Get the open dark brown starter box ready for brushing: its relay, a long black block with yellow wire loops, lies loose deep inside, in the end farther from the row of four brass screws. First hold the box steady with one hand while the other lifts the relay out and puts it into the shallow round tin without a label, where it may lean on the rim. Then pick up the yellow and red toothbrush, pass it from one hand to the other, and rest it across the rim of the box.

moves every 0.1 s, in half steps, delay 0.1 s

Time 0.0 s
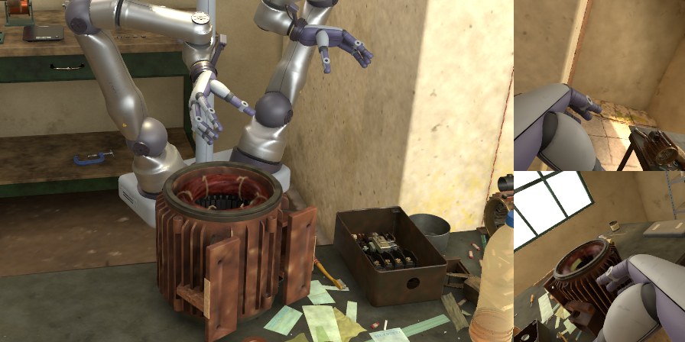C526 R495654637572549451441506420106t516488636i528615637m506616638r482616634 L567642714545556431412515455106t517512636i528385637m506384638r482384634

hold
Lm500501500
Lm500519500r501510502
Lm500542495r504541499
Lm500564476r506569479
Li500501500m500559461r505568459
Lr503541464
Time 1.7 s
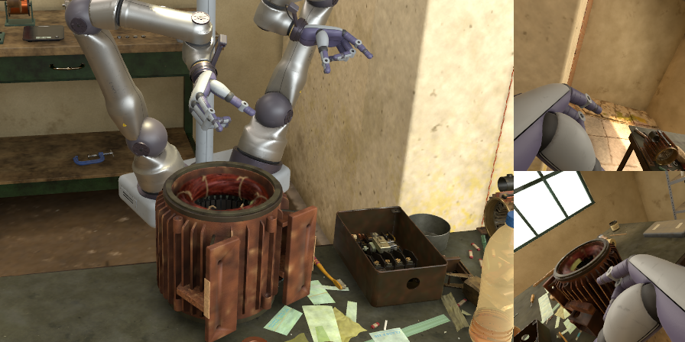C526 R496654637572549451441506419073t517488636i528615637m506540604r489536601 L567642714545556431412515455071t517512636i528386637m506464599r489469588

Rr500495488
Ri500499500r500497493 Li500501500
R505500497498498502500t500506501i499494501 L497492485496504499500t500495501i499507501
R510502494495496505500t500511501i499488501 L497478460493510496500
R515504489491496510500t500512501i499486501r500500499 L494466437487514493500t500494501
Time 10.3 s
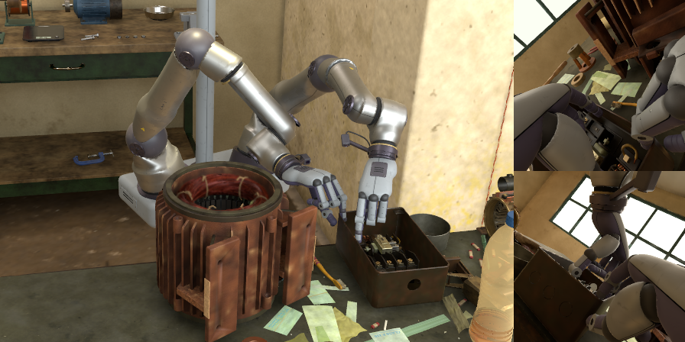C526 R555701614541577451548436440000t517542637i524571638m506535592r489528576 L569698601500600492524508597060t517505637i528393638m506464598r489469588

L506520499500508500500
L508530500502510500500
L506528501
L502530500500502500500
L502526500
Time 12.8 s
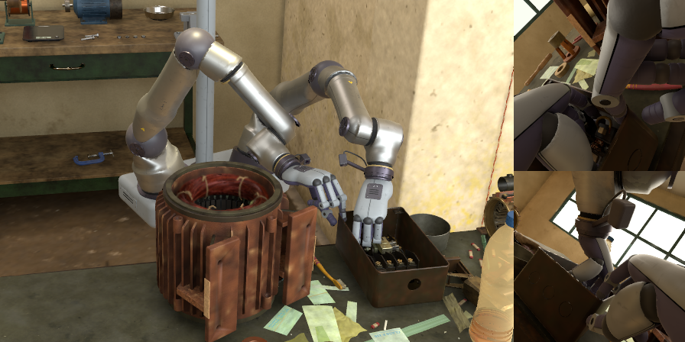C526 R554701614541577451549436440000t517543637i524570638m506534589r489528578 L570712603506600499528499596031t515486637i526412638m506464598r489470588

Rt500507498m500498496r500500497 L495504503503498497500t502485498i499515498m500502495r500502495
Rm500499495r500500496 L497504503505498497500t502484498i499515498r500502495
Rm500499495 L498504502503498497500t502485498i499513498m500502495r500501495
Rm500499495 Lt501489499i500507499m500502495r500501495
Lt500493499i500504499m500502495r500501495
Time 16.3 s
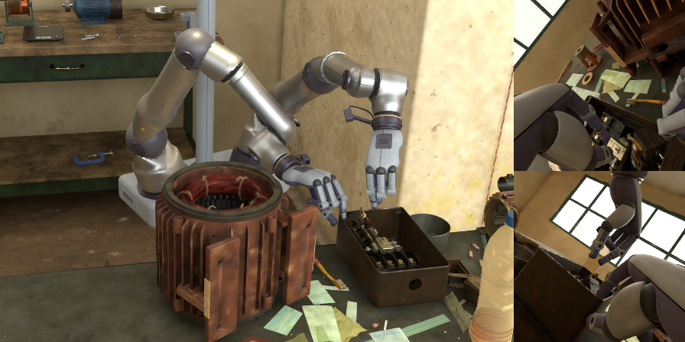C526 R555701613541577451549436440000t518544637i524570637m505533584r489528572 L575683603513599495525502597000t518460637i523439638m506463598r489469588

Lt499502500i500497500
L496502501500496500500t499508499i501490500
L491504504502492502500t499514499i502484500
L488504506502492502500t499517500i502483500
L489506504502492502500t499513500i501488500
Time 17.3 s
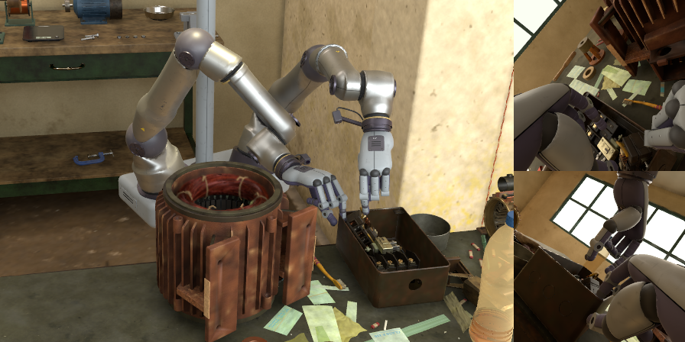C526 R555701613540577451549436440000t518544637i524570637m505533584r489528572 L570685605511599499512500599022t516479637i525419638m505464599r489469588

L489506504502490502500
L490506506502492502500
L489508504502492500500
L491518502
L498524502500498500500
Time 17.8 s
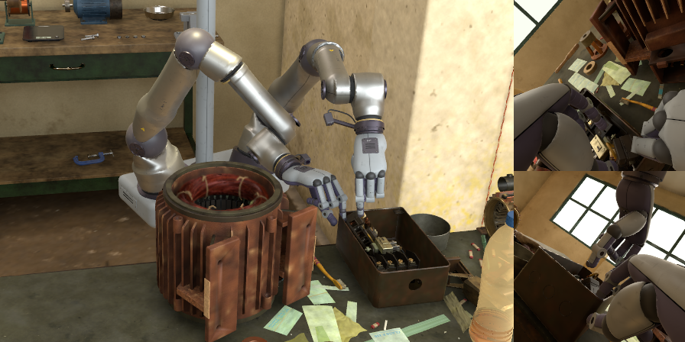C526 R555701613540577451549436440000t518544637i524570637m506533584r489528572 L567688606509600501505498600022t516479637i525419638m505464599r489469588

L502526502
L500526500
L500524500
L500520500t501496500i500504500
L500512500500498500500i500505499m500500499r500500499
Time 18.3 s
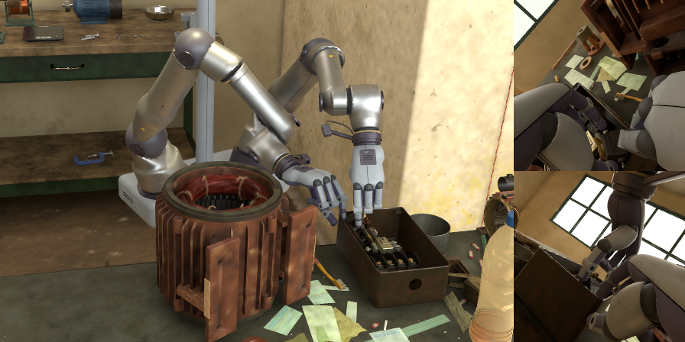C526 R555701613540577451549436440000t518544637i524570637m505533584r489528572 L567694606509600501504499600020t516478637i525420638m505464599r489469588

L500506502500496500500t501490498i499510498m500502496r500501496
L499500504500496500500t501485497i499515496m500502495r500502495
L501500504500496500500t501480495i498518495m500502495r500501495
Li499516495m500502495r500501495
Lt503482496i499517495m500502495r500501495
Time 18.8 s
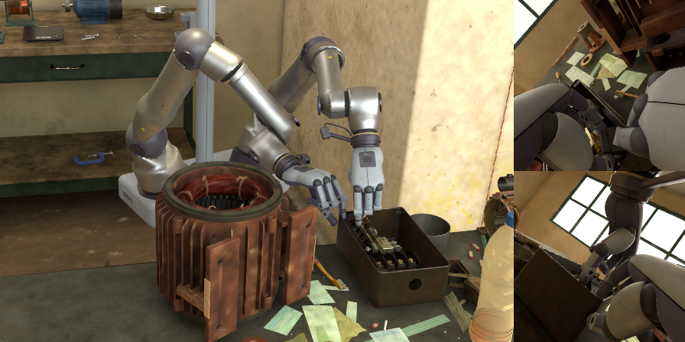C526 R555701613540577451549436440000t518544637i524570637m505533584r489528572 L567695607509600502501498600007t515470636i524428637m505466593r489471582

Lt504482495i499517494m500502495r500501495
Li499518494m500501495r500501495
Lm500501495r500501495
Lm500501495r500500495
Lm500501495r500500495
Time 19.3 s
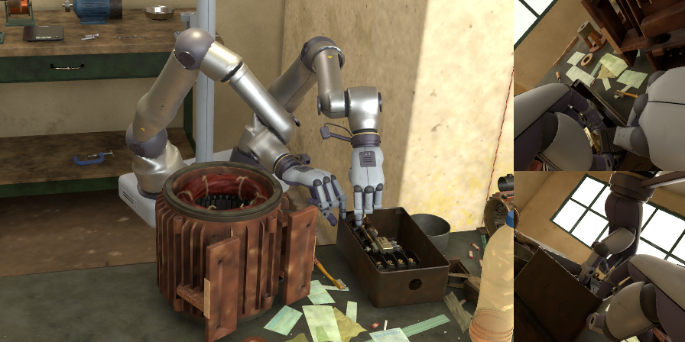C526 R555701613540577451549436440000t518544637i524570637m506533584r489528572 L567695607509600502501498600005t515470636i524428637m506468585r489472574

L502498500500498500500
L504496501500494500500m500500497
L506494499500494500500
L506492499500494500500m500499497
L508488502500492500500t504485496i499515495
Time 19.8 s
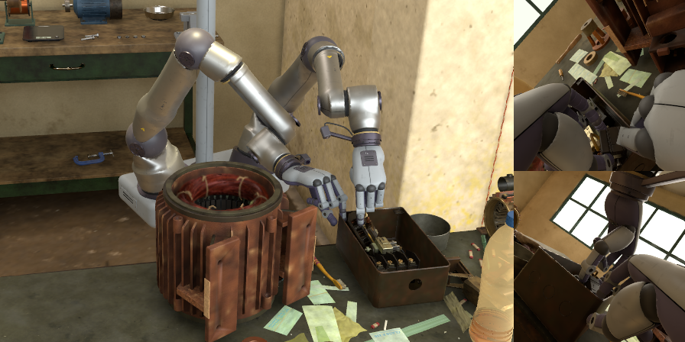C526 R555701613540577451549436440000t518544637i524570637m506533584r489528572 L569694607509600502497498600005t515470636i524428637m506469580r489472571

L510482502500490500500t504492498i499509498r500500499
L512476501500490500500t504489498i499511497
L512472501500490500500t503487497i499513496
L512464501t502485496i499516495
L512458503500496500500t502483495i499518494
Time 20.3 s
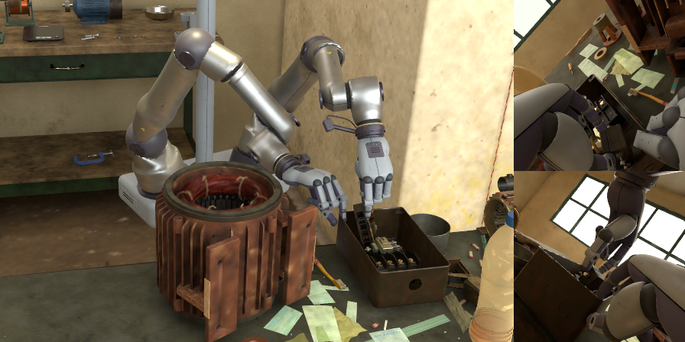C526 R555701613540577451549436440000t518544637i524570637m505533584r489528572 L572688608509600503488498599006t517470636i524428637m505468578r489472570

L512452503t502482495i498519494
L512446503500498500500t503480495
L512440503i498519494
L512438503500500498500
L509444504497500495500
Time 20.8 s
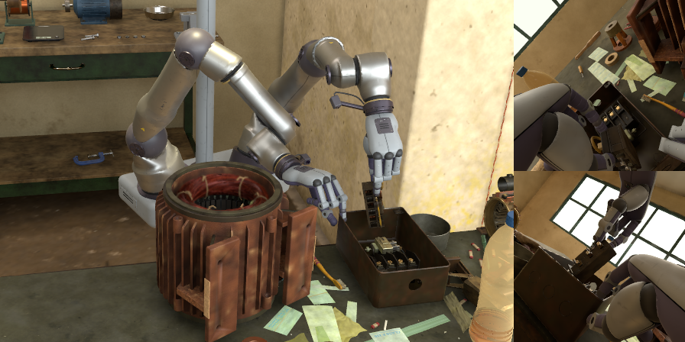C526 R555701613540577451549436440000t518544637i524570637m505533584r489528572 L575673608509600503487499599005t516470636i524428638m506468578r489472570

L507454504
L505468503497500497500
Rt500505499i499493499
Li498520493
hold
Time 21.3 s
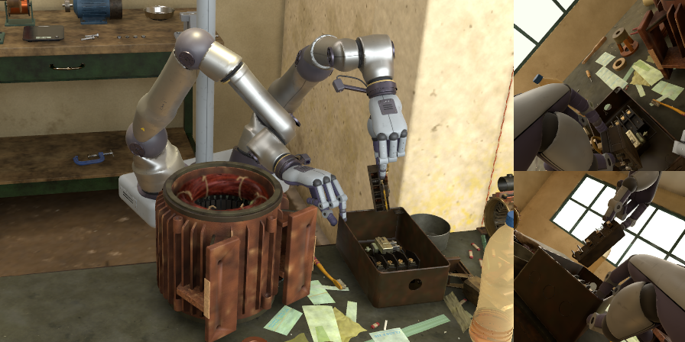C526 R555701613540577451549436440000t517544637i524570638m506533584r489528572 L576666609511599500487501599005t516470637i524428638m505468578r489472570

L504500501
L515500506
L531500509498500500500
L548498515496502501500
L559498520494504501500
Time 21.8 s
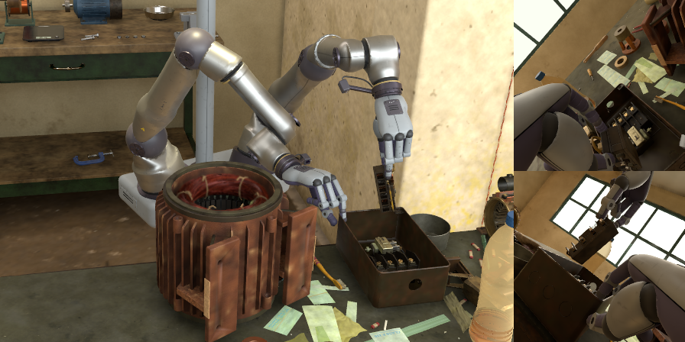C526 R555701613541577451549436440000t517544637i524570638m506533584r489528572 L582666610511599499488503599005t516470637i524428638m505468578r489472570

L565500523494504501500
L568500524494504501500
L569500522494504501500
L568500524494504501500
L565506523496506499500
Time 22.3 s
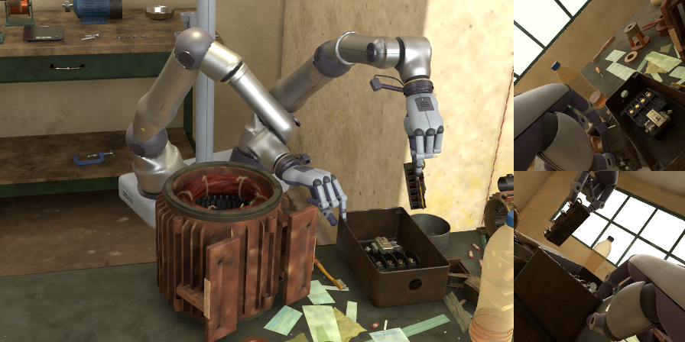C526 R555701613541577451549436440000t517544637i524570638m506533584r489528572 L601667616510599492492509599005t516470637i524428638m506468578r489472570

L563516521496506499500
L544534512498508500500
L525548506502512500500
L508558500504514499500
L504562499504514499500
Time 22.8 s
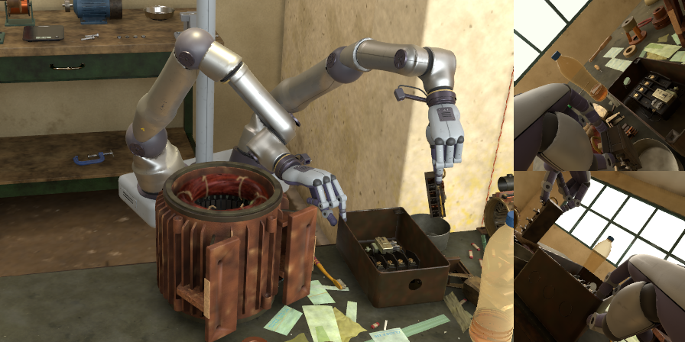C526 R555701613540577451549436440000t517544637i524570638m505533584r489528572 L611677619510599491501509600005t516470637i524428638m506468578r489472570

L498554500504512499500
L498548498504512499500
L498536498504510499500
L500530498504508499500
L498522500502508498500
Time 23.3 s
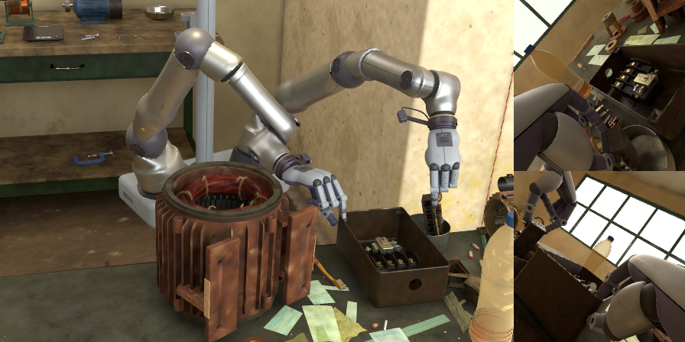C526 R555701613540577451549436440000t517544637i524570638m505533584r489528572 L611689619510599494512505599005t516470637i524428638m505468578r489472570

L498520502503510497500
L493512503499514494500
L491504504496518491500
L488500506494522488500
L488500508494524488500
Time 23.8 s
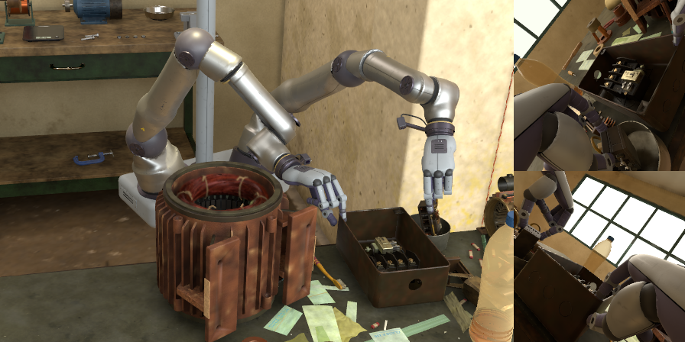C526 R555701613540577451549436440000t517544637i524570638m505533584r489528572 L609692620516598490527505596005t516470637i524428638m505468578r489472570

L488500508494522490500
L488502508494522488500
L488502509492522488500t505481494i498521492
L487502511491520488500
L489504514489520487500
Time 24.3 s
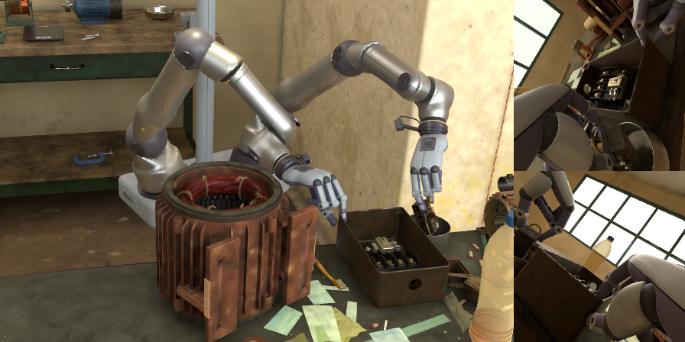C526 R555701613540577451549436440000t517544637i524570638m506533584r489528572 L606693622524595479546507588005t517470637i524428638m506468578r489472570

L488504516489520487500
L490504516489518487500
L491504514489518487500
L491506514489514487500
L491506514486510489500
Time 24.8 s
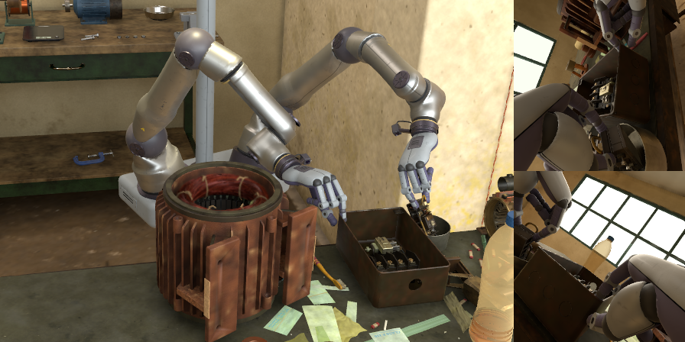C526 R555701613541577451549436440000t517544637i524570638m505533584r489528572 L604693625531588464562510578006t517470636i524428638m505468578r489472570

L491508514486510491500
L493508513488508491500
L493508513490506490500
L493508513490506491500
L493508513488506491500
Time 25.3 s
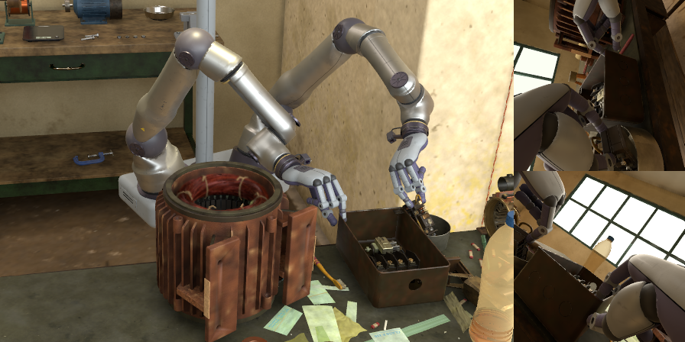C526 R555701613541577451549436440000t517544637i524570638m505533584r489528572 L602695628537580452568512572006t517470636i524428638m506468578r489472570

L493508513490506491500
L496504507495504495500
hold
hold
hold
L500502500t501490498i499510497
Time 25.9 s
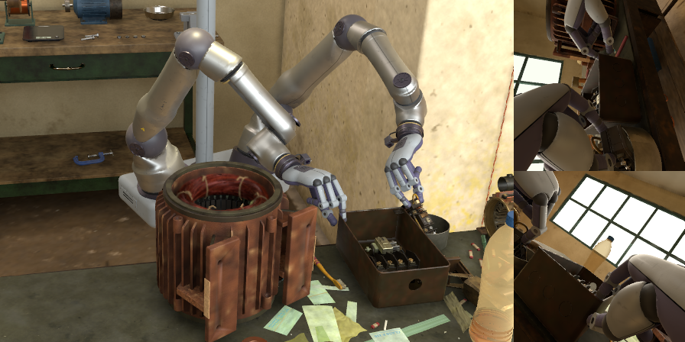C526 R555701613540577451549436440000t517544637i524570638m506533584r489528572 L601696630539576447570513570006t517470636i524428638m505468578r489472570

Lt501500500i500499500
Lt500501500
Lt500501500i500499500
Lt500502500i500499500
Lt500503500i500498500
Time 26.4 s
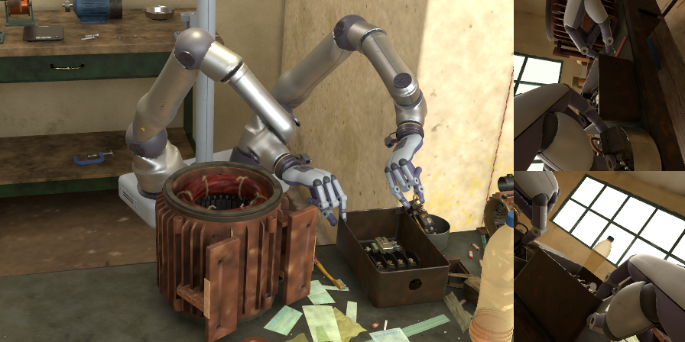C526 R555701613540577451549436440000t517544637i524570638m505533584r489528572 L601696630538576447570513570009t517472637i525425638m506468578r489472570

Lt501507500i501492500m500499508r500500507
Lt500506500i501492500m500498513r500499510
Li501495500m500498513r500498512
Lm500497511r500498510
Rt501503499i500497499m500500499 L500490500m500498508r500498508
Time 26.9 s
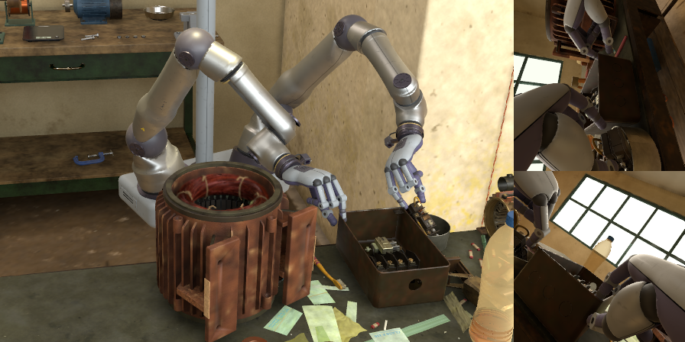C526 R555701613540577451549436440000t517544637i524570638m506533584r489528572 L601696630538576447570513570021t517479637i525418638m505466593r489471583

Rt500499500i500499500m500500501 L500472500m500498505
Ri500501500m500499500 L504458501499494504500
Rt500498500i500502500m500500499 L512452503501488506500m500499501r500500501
Rt500498500i500502500m500500499 L521454505500480508500
Rt499497500i500503500 L532462505498470510500
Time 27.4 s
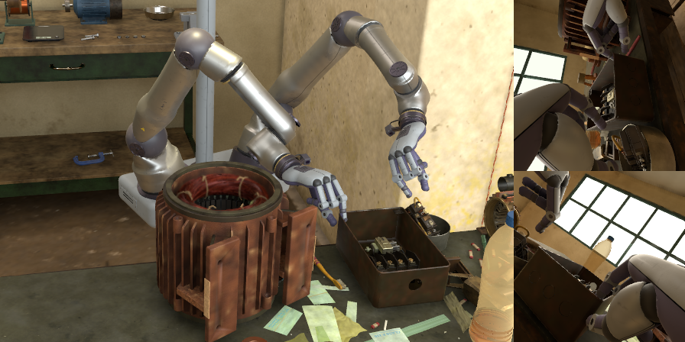C526 R554701613541577451549436440000t518542637i524573638m506533584r489528572 L603686630540577451563516576022t517479637i525418638m505464598r489470588

Rt499486500i501508500m500501504r500500506 L536472504497466512500
Rt499481500i501512500m500503506r500501510 L536478502493466513500
R500484498500502498500i501508500m500502511r500501511 L535482498491468514500
R498458498501506496500t500492500i500502500m500502509r500502509 L534486495488468516500
R496438491504514493500t500498500i500497500m500501507r500502506 L528486492484470517500
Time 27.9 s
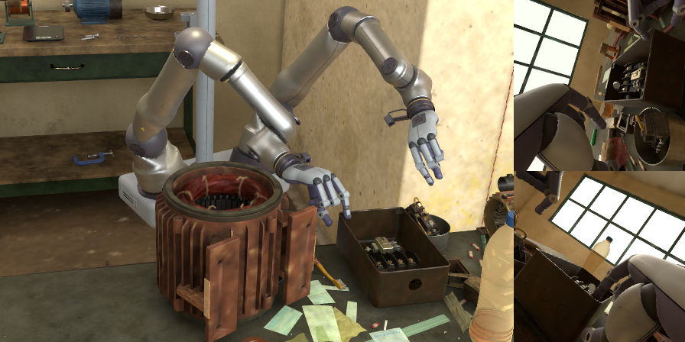C526 R554697613541577450546436439019t516523637i525583638m505535594r489529584 L613680631543580459534528590022t517479637i525418638m506464598r489470588

R494434480507522485500i500496500m500501504 L525486491480472516500
R493442476509526479500i500497500 L521486488478476516500
R495456478511526480500r500500501 L515484489478480517500
R495468478510524482500 L512488491478482517500
R494478482508520483500 L506492491480488514500
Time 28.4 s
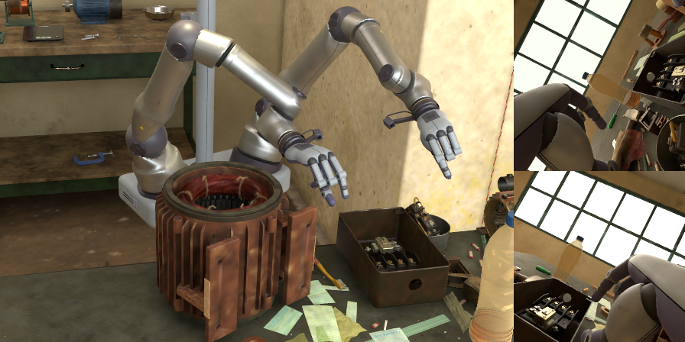C526 R553683607541574448521436426018t516523637i525579638m505536598r489531588 L618676628540578452508549587022t517479637i525418638m505464598r489470588

R495486485507518487500 L500494490483494512500
R495488487507516487500 L498490489481496512500
R495488487507518487500 L494490488478500514500
R493490484507520485500 L490490490480500516500
R493492484509520486500 L488488489480498518500
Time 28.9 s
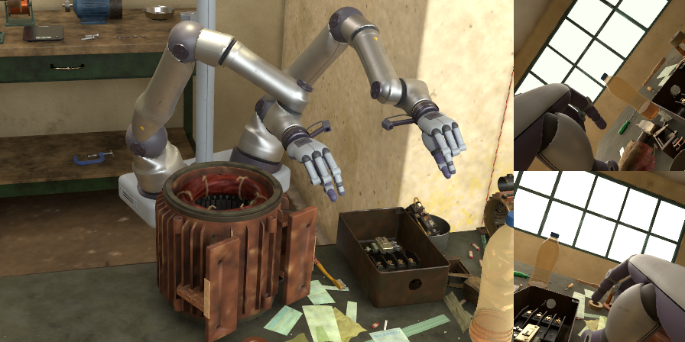C526 R551680603542573446499441420018t516523637i525579638m506536598r489531588 L617673624533574441497563578022t517479637i525418638m505464598r489470588

R491492484510522482500 L484486488477500521500
R489492483511526480500 L480484487474502523500
R488496483513528480500 L482486490477504519500
R487500485513530480500 L485490493484504515500
R487502487513530480500 L491496496492502508500
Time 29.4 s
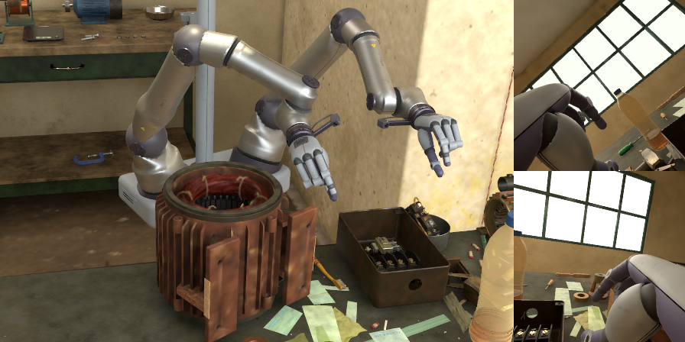C526 R548678599541572444469453418018t516523637i525579638m505536598r489531588 L612669621519566427485575564022t517479637i525418638m505464598r489470588

R486504489513528480500
R486506491513528480500
R487510493511530480500
R487510495513530480500
R488512497512530482500
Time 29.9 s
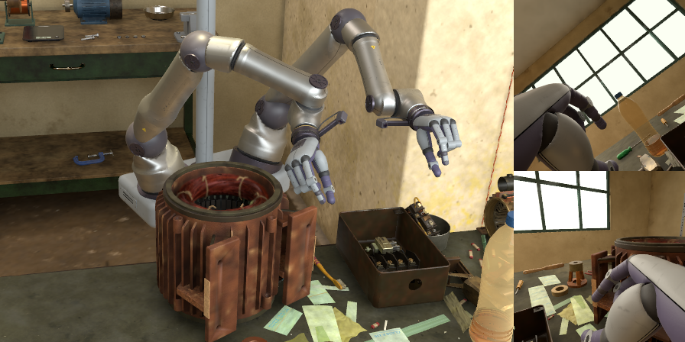C526 R545680596539571441439471426018t516523637i525579638m506536598r489531588 L612669621518565426484576563022t517479637i525418638m506464598r489470588

R488514499512530482500
R489516502512530482500
R488516506514530483500
R490516508514530483500
R491518510514528485500
